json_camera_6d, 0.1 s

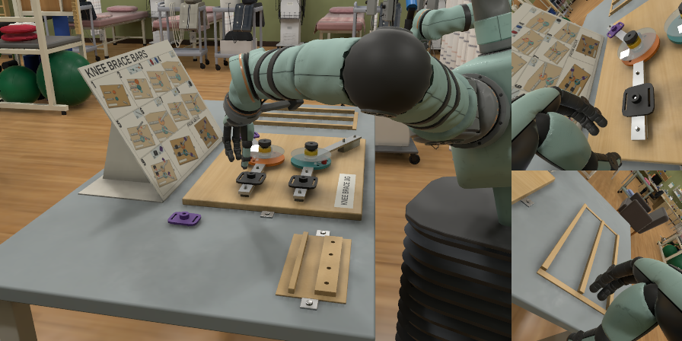R 377 -240 1434, 1 93 37, -89 -16 42, 50, tips 13 8 104, 20 70 105, 5 70 105. L -30 -21 930, 3 92 40, 44 35 -83, 30, tips 13 -18 104, 20 -61 105, 6 -61 105. Base. Camera 432, -1 -93 -37
{"right": {"position": [0.377, -0.240, 1.434], "rotation": [-0.447, 0.337, -0.829, -0.894, -0.158, 0.418], "gripper": 0.050, "thumb": [0.013, 0.008, 0.104], "index": [0.020, 0.070, 0.105], "middle": [0.005, 0.070, 0.105]}, "left": {"position": [-0.030, -0.021, 0.930], "rotation": [0.898, -0.197, 0.394, 0.440, 0.349, -0.827], "gripper": 0.030, "thumb": [0.013, -0.018, 0.104], "index": [0.020, -0.061, 0.105], "middle": [0.006, -0.061, 0.105]}, "base": [0.000, 0.000, 0.000]}

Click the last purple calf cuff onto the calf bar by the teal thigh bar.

{"right": {"position": [0.377, -0.240, 1.434], "rotation": [-0.447, 0.336, -0.829, -0.894, -0.159, 0.418], "gripper": 0.050, "thumb": [0.013, 0.008, 0.104], "index": [0.020, 0.070, 0.105], "middle": [0.005, 0.070, 0.105]}, "left": {"position": [-0.049, -0.019, 0.923], "rotation": [0.818, -0.240, 0.523, 0.575, 0.319, -0.753], "gripper": 0.031, "thumb": [0.013, -0.018, 0.104], "index": [0.020, -0.061, 0.105], "middle": [0.006, -0.061, 0.105]}, "base": [0.000, 0.000, 0.000]}
